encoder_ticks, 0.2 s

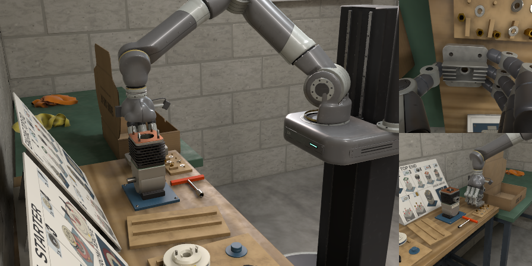R joints 51 42 49 96 -55 69 -100, 612 -161 886, 1 0 -100, 0 100 0, 69, tips 0 -48 176, 30 44 178, 0 44 178, -30 44 178. Torso joints 679. Base. Camera 898 1036 1364, -35 -88 -33, -92 38 -2
2631,2524,2606,3138,1423,2836,915,69,0,-48,176,30,44,178,0,44,178,-30,44,178,679,0,0,2048

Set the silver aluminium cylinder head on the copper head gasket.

2634,2511,2611,3131,1429,2855,900,54,0,-29,173,30,33,177,0,34,177,-30,33,177,679,0,0,2048
